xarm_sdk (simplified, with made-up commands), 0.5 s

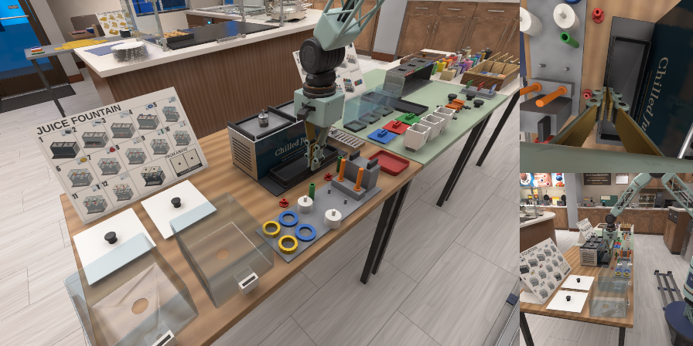R 705 -431 47, 0 -1 -100, 91 -42 0, 2. Base. Camera 518 269 558, 39 -69 -61, -89 -45 -6
arm.set_servo_cartesian([705.0, -431.0, 46.5, -180.0, 0.4, 65.1])
arm.set_gripper_position(10)
base.move(0.0, 0.0, 0.0)

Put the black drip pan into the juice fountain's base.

arm.set_servo_cartesian([705.2, -430.6, 41.6, -180.3, 0.6, 65.2])
arm.set_gripper_position(0)
